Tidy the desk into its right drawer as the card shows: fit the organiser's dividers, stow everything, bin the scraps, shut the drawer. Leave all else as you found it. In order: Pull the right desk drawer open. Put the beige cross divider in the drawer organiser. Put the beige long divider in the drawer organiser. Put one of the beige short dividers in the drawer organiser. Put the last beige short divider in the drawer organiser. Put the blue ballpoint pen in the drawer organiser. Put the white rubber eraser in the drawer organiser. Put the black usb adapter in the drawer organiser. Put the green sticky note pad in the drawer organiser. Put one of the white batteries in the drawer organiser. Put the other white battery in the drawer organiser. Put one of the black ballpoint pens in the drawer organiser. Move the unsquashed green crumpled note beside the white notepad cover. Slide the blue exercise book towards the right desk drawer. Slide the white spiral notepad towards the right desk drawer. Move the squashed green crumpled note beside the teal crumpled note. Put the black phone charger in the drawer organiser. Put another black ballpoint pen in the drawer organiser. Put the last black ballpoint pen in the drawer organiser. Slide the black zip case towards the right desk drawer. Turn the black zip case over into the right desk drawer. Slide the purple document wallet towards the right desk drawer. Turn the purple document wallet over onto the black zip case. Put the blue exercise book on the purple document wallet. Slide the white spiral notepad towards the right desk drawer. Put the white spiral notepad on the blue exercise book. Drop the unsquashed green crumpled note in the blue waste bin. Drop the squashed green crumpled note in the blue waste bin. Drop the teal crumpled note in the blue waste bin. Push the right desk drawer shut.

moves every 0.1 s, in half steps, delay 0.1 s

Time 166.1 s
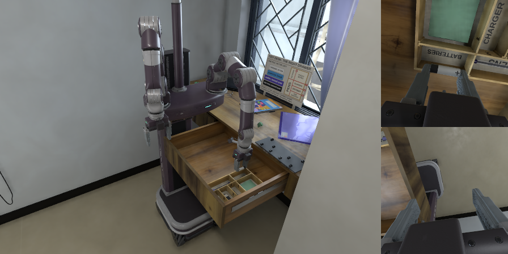C532 R465660472500600500414500450094e462540502 L571721488500600501414500449048e565596504

L500558502
L500546502
L500536502
L500520502
L500506502
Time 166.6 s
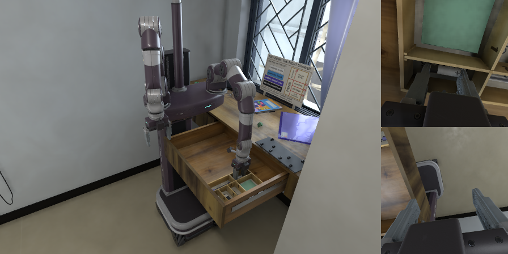C532 R465660472500600500414500450094e462540502 L571736488500600500414500449048e566610503

hold
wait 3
L501498504
hold
hold
hold
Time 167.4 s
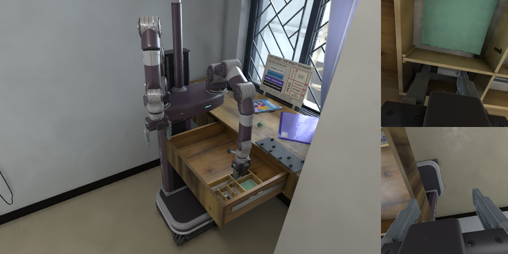C532 R465660472500600500414500450094e462540502 L571737488500600500414500449048e566611503

L500500500500500500512
hold
L500498502
hold
L500478502
L500442502
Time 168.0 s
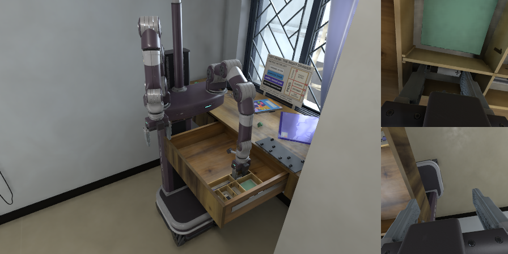C532 R465660472500600500414500450094e462540502 L571737488500600500414500449060e566611503

L500414500
L500404502
L500402502
L500402502
L502400502
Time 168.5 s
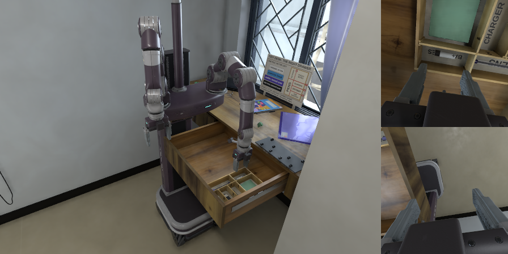C532 R465660473500600500414500450094e462540502 L571716488500600500414500449060e565591506

L502396502
L511404517502490500500
L526410539502476500500
L548434566502460500500
L569466594502444500500
